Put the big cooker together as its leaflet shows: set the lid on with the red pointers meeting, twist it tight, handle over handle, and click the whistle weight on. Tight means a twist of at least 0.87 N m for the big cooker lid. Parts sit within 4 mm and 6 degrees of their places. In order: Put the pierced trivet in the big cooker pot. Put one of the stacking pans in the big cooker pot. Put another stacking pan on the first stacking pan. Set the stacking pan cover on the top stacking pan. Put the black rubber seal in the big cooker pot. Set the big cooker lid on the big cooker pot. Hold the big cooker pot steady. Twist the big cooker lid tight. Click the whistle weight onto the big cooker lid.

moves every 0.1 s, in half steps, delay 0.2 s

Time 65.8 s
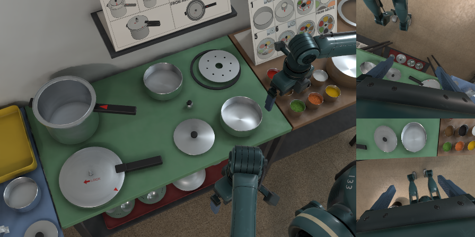C559 R581741409500600500582500558110e653699422 L539742333499600501419500441110e535707260

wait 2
L497502500503496500500
L490502500504490498500
L484504501508482496500
L482508501511474496500e496524485
L476510502513468492500e496530482
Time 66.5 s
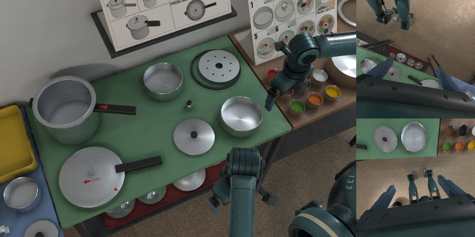C559 R581741409500600500582500558110e653699422 L537743333501600504424503435110e534710259

L469512505516464489500e492540481
L467516508517458488500e488548483
L464522511518454486500e486554485
L464526515519450482500
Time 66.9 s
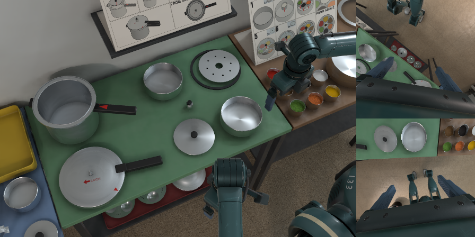C559 R581741409500600500582500558110e653699422 L532745334505599514441514421110e534715256

L463530523517448478500
L465534534516448475500
L469536542516448472500e474568515
L473538553513448470500e469574525
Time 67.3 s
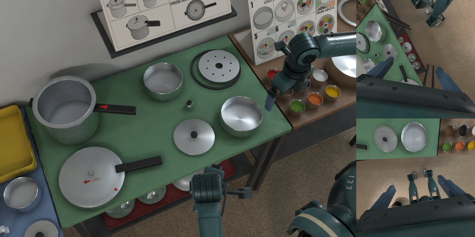C559 R581741409500600500582500558110e653699422 L524750338512595530477532408110e530729254

L480540565509452467500e468572536
Re501498498 L488542576508454466500e467566548
L499538589504456468500e465558561
L511534596498460469500e465546574
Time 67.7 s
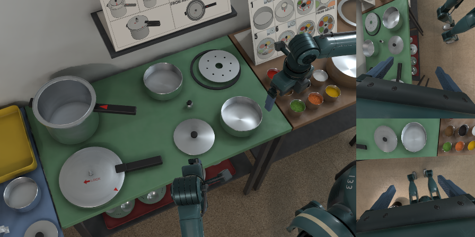C559 R580741409500600500582500558110e653698422 L519760352521586546526540412110e522747262

L523536599494464468500e469532579
L535538601489470472500e472522581
L544540598485474476500e476516589
L556544592480478480500e481508593
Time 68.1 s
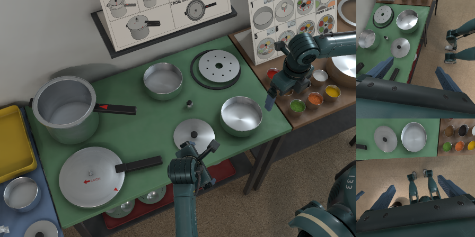C559 R580741409500600500582500558110e653698422 L522767370527583549554529421110e516754275

L564548582476480485500e486498592
L566550572473482490500e491486593
L565550560472484494500e498484590
L559550551473486500500e502478584
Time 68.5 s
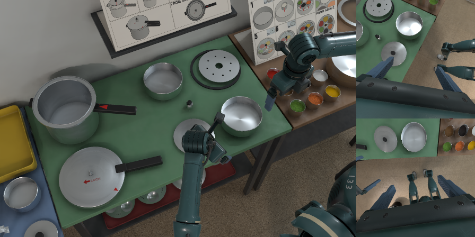C559 R581742409500600500582500558110e653698422 L536778391532587538570506429110e512755300

L555550541474486505500e506472576
L545546533474484511500e509470572
L537540527478484513500e513468567
L529536521481486516500e514470562
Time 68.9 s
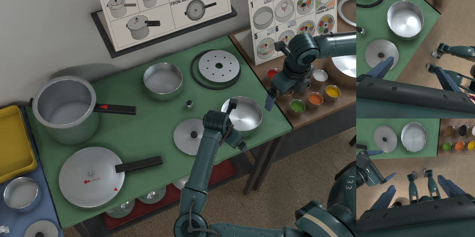C559 R581742409500600500582500558110e653699422 L546788400528593525576494436110e512751313

Re502498501 L521532515484488515500e516470552
L513528512486488515500e517468545
L507522510489488514500e515472536
L505518506492490514500e513482530
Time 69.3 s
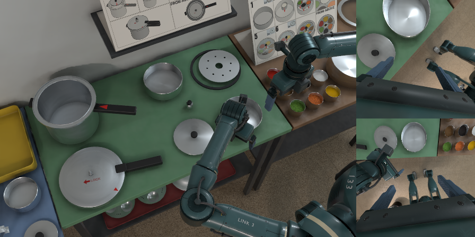C559 R581742409500600500582500558110e653698422 L552795404516598513583494445110e515745327

L502514504493494512500e511486523
L500510503496496509500e508490516
L498504503498496506500e506490509
hold
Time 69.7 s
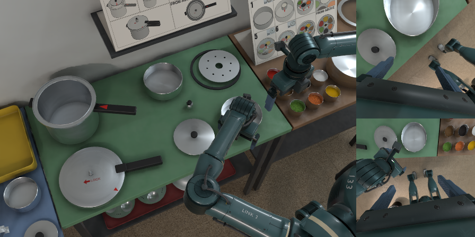C559 R581741409500600500582500558110e653698422 L553799406506600508587499450110e518740334

L500500500
hold
hold
hold
B506501493
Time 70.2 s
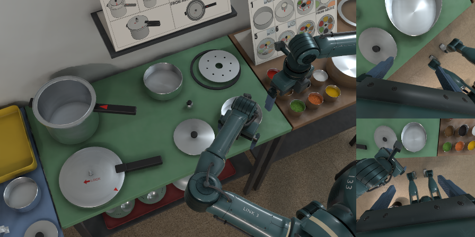C559 R581741409500600500582500558110e653698422 L553799406504600508587500452110e519739335

B518502479
B533504462
B546505448
B554505438
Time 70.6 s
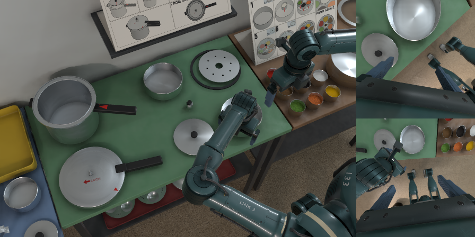C559 R581741414500600500584500555110e653698424 L553799413504600508585500448110e517739340

B559505432
L502500501 B558505432
B554505437
B544505448
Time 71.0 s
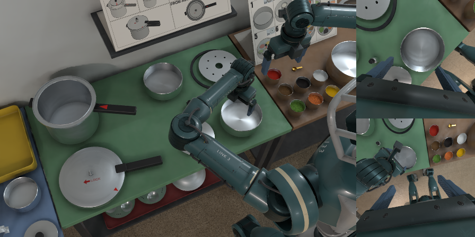C559 R584742447500600500593500536110e658698441 L557799451506600506573500431110e507739390

B532504462
B517502480
hold
hold
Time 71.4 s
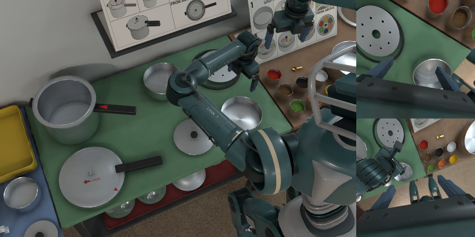C559 R589742464500600499597500525110e661698449 L563800471507600505564500423110e505739414

hold
hold
hold
hold
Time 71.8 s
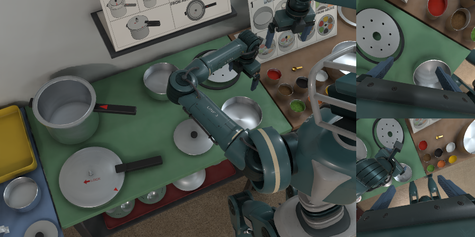C559 R590741463500600500597500525110e662698450 L563799471507600506564500423110e506739416

hold
L493510502500494500500
L486520505500486500484
L477534511500478500500
L471544519500470500460
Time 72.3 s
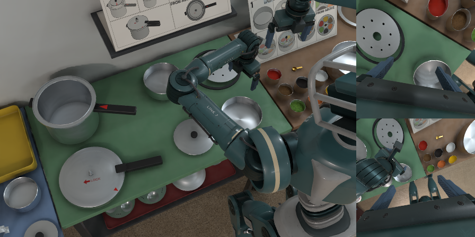C559 R590741463500600500597500525110e662698450 L563800471507600506565500424110e505739416

L471552533500464500461
L475550547502462501460
L483544560502462501460
L486536569502462501460
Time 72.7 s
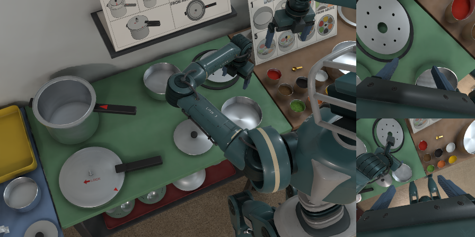C559 R590741463500600500597500525110e662698450 L557809475505600507580500440081e505744417

L482526578502462501460
L476516582502462501460
L472510581503464500460
L470508577503468500464
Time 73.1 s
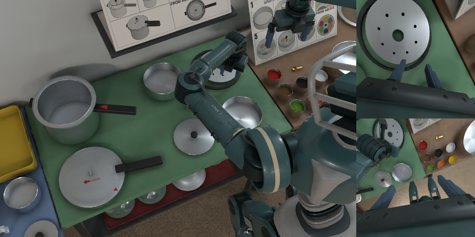C559 R590741464500600500597500525110e662698450 L553817490503600508593500464045e513749423

L476506559502476501500
L484504538500484500500
L491502518
hold
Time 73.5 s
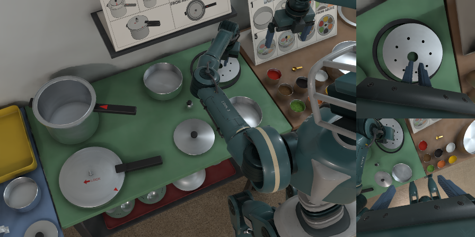C559 R590741464500600500597500525110e662698450 L547819505501600508599500487009e525752430

L500498503502500501500
hold
L500502500
L498512499501500498500
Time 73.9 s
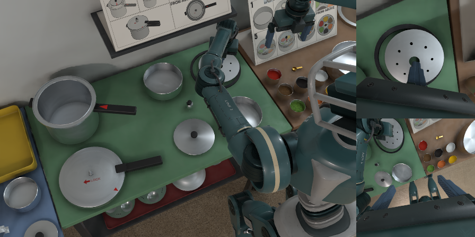C559 R590741464500600500597500525110e662698450 L546820507501600508600500490000e528753431

L496524499
L496530499502500497500
L497530500
L499524502
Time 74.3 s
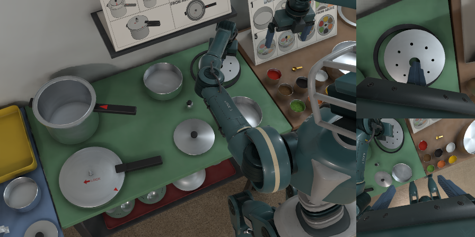C559 R590741464500600500597500525110e662698450 L545823507501600509600499491000e527755431

L502520501500500500512
L502512501
hold
hold
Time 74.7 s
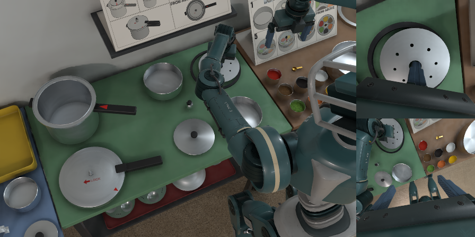C559 R590741464500600500597500525110e662698450 L545828508502600510600499491004e528757431

hold
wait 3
L500488500
L498476499502498501500
L494472491506494502500
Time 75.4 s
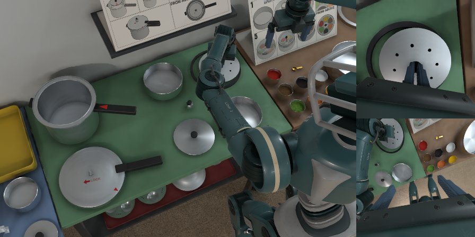C559 R590741464500600500597500525110e662698450 L545828508502600510600499491008e528757431

L487476478509488504500
L474472451511484506500
L465468427512482504500
L457464413510482503500e405458430
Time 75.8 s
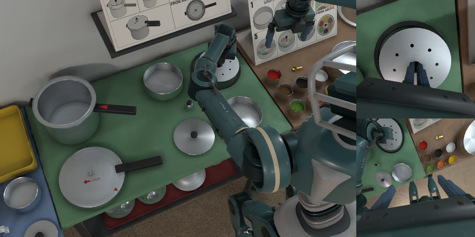C559 R590741464500600500597500525110e662698450 L544822504499599515600501497008e522754428

L455462409505484504500
L453460413502486504500
L449460415499486502500
L443460415498486499500
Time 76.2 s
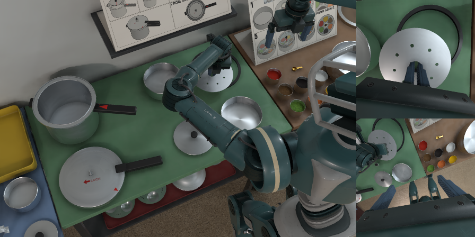C559 R590741464500600500597500525110e662698450 L535814486494598521599504509008e503745414

L441460419497486498500
L440460420496486499500
L438460422494486498500
L434460424494488498500
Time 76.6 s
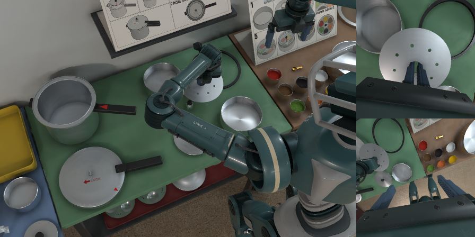C559 R590741464500600500597500525110e662698450 L523806468492598520598504520008e490741397

L432460427495488496500
L429460428495488496500
L426460432494488498500
L422458437494488498500
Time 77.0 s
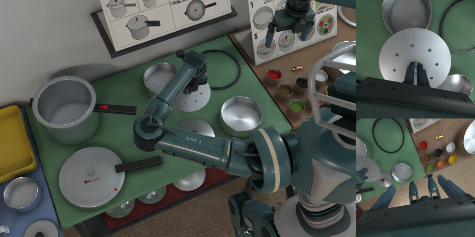C559 R590741464500600500597500525110e662698450 L509797452492598516596503529008e483740378

L419458442495486496500
L416460445495486496500
L415460450495488496500
L413460453495488496500
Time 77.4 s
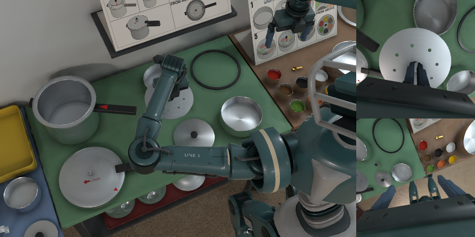C559 R590741464500600500597500525110e662698450 L492789439493599513593501537008e481742361

L415460454497488498500
L418462456497488498500
L427466461496490499500
L444476471496494499500
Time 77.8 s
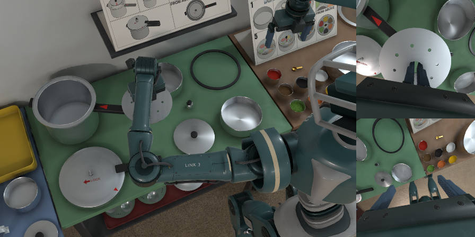C559 R590741464500600500597500525110e662698450 L472779428495599510589500546008e481743351

L463484483498496499500
L483492492
hold
L500500500
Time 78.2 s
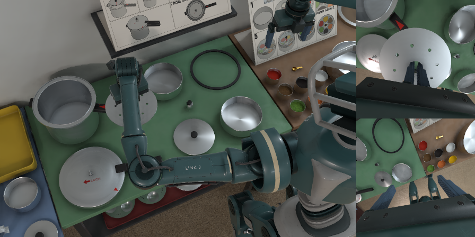C559 R590741464500600500597500525110e662698450 L463776423496600508587500549008e481743350

hold
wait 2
B499502500
B499504499
B498506499
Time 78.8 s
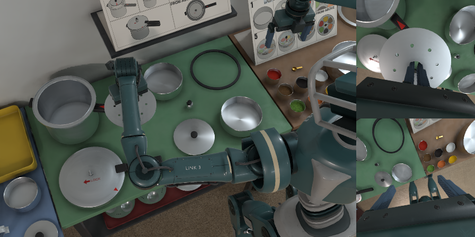C559 R590741464500600500597500525110e662698450 L463776423496600508587500549008e481743349

B498507499
B498508498
B499508498
B498509498
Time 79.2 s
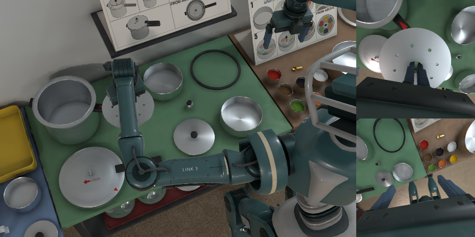C559 R588741462500600500597500524110e660698448 L461776422496600508587500549008e479743349

B498510498
B498510498
B498510498
B498510498
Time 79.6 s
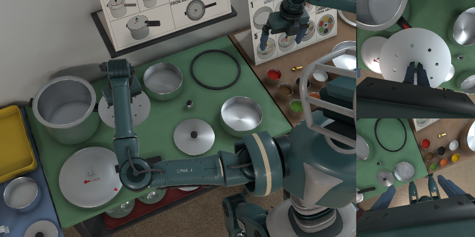C559 R585741461500600500597500524110e657698446 L458776421496600508587500548008e476743348

B498510498
B498509498
B498508498
B498506498
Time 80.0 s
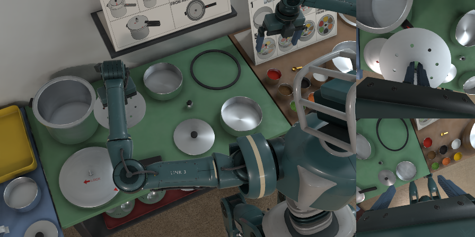C559 R581741459500600500597500523110e653698444 L454776420496600508588500548008e471743346

B499505499
B499504499
hold
hold
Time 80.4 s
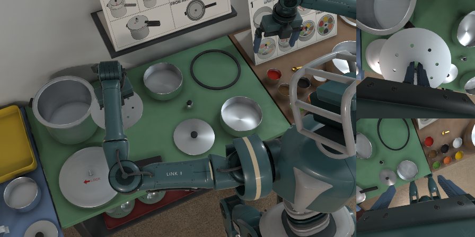C559 R579741458500600500597500523110e651698442 L452776420496600508588500547008e469743346

B500501500
B500503500
B499504499
B499505499
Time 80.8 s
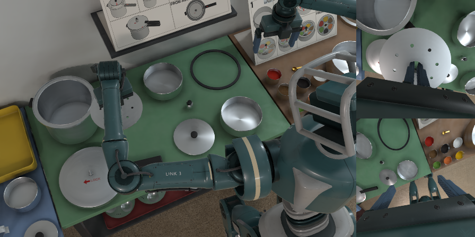C559 R579741458500600500597500522110e651698442 L452776420496600508588500547008e468743346

B498507498
B498508498
B498509498
B498509498
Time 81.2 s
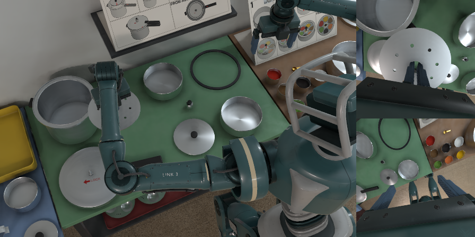C559 R577741456500600500598500522110e649698441 L449776419496600508588500547008e466743345

B498510498
B498510498
B498510498
B498510498
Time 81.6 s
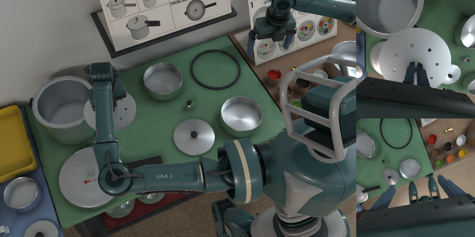C559 R573741455500600500598500521110e645698439 L446776418496600508589500546008e462743344

B498509498
B498509498
B498508498
B499507499
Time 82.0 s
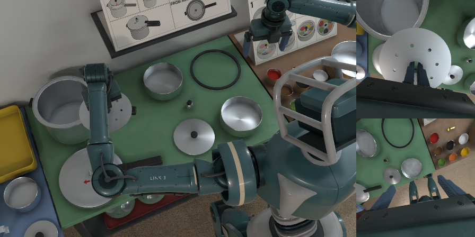C559 R571741453500600500598500521110e643698437 L443776417496600508589500546008e459743343

B499505499
B499504499
hold
hold
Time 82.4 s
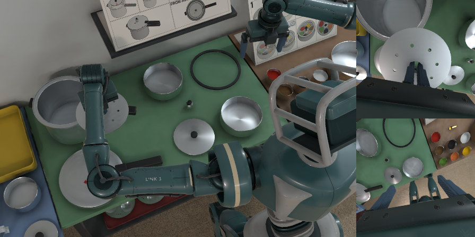C559 R568741452500600500598500521110e640698436 L440776417496600508589500546008e456743343

B500501500
B500502500
B499504499
B499506499
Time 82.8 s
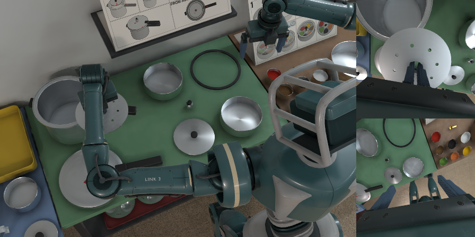C559 R568741452500600500598500520110e640698435 L440776417496600508589500546008e455743343

B498507498
B498508498
B498509498
B498509498
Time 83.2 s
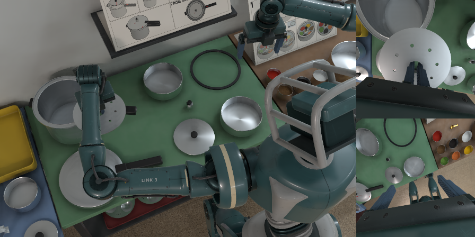C559 R566741451500600500598500520110e637698434 L438776416496600508589500545008e452743342

B498510498
B498510498
B498510498
B498510498
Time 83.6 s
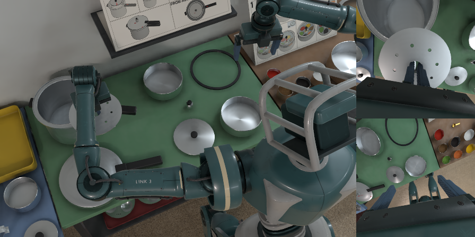C559 R563741449500600500598500519110e635698432 L435776415496600508589500545008e450743341

B498510498
B498509498
B498507498
B498506498
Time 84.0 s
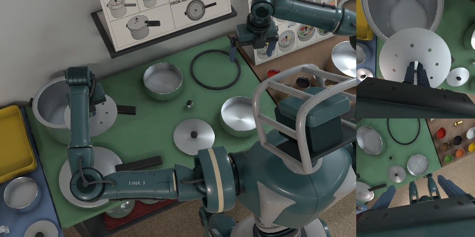C559 R560741448500600500598500519110e631698430 L431776415496600508590500544008e445743340

B499505499
B499504499
B500503500
hold
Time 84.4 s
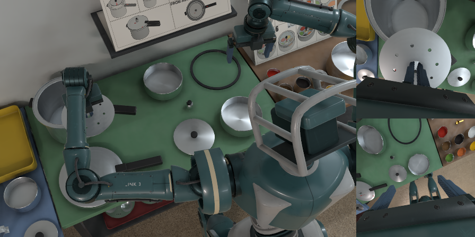C559 R558741447500600500598500518110e629698429 L429776414496600508590500544008e443743340

B500501500
B499502499
B499504499
B499505499
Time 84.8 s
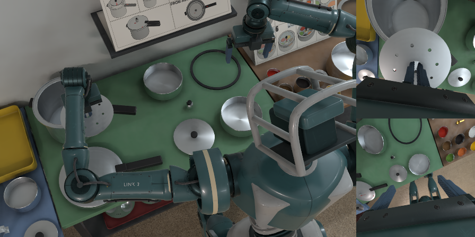C559 R557741447500600500598500518110e628698428 L428776414496600508590500544008e442743340

B499507499
B498508498
B498509498
B498509498
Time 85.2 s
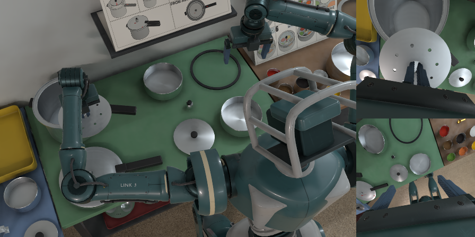C559 R555741446500600500598500518110e626698427 L426776414496600508590500543008e439743339

B498510498
B498510498
B498510498
B498510498
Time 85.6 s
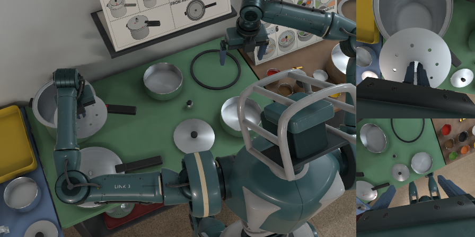C559 R552741444500600500598500517110e623698425 L422776413496600508590500543008e435743338

B498510498
B498509498
B498507498
B498506498
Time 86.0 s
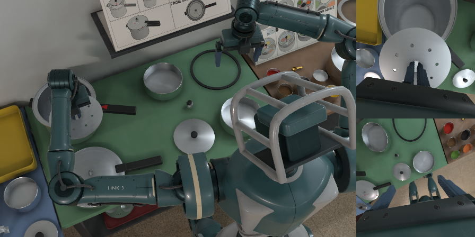C559 R549741443500600500599500517110e620698423 L419776412496600508591500542008e432743338

B499505499
B499504499
hold
B500502500
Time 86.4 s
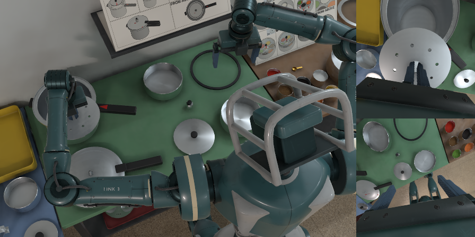C559 R547741442500600500599500516110e618698422 L417776412496600508591500542008e430743337

B500503500
B499505499
B498506498
B498505499
